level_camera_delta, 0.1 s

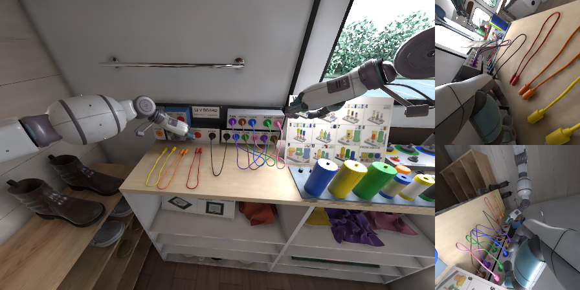R 279 201 445, 6 77 64, -100 1 8, 14, tips 24 34 133, 26 82 136, 9 54 93. L -177 419 635, 5 87 49, -100 0 10, 13, tips 24 -34 134, 26 -82 135, 8 -54 93. Base. Head 0 35. Camera 453, 0 58 81, 100 0 0

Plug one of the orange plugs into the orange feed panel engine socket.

R500500500500500500501t500500501i500500500m500500500 L500503500500501500499t500500500i500500500m500500500
